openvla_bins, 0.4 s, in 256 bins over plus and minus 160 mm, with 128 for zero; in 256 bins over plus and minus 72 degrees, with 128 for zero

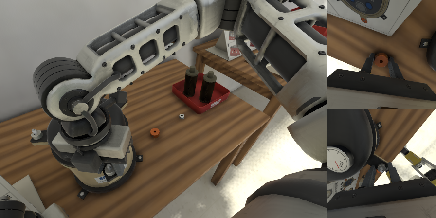R -114 125 339, 0 71 70, 99 8 -9, 35. L -243 320 376, 0 71 70, 60 -56 57, 39. Base. Camera 509, 0 -71 -70

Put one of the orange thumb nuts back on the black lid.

128 127 127 128 128 128 111 128 126 127 128 128 128 1 128 128 128
